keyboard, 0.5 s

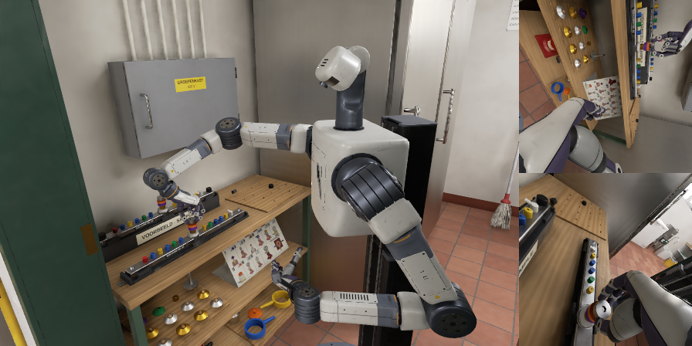R -285 558 1055, 0 100 1, 88 -1 47, 22, tips 14 27 124, 24 65 125, 6 64 125, -10 41 57, -21 40 52. L 63 609 859, 23 -26 94, 66 -66 -34, 96, tips 15 12 123, 21 -106 124, 4 -106 125, -13 -107 122, -28 -104 102. Base. Camera 662, -2 34 94, 100 4 0

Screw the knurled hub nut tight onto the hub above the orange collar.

R> d1 e58 x15 ring -1 2 -2 little -1 1 -1
